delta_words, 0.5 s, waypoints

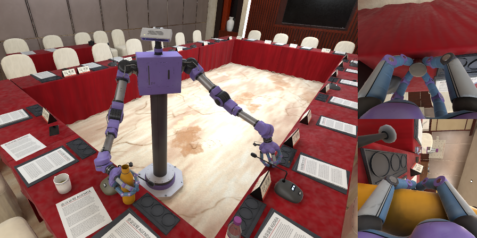R -205 913 773, 82 20 -54, -27 -70 -66, 8, tips 0 -16 172, 10 -2 167, -2 12 169, -14 1 170. L 710 1012 1119, 30 91 -27, 6 27 96, 38, tips 0 32 177, 29 -1 178, 0 -26 177, -28 -1 177. Camera 1044, 2 51 86, 100 -3 0

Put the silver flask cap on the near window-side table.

R left 1 down 2 tipaway 0 open 3t500498500i502500500m501503500r497499500 L down 3 open 2t500502500i502500500m500498500r498500500
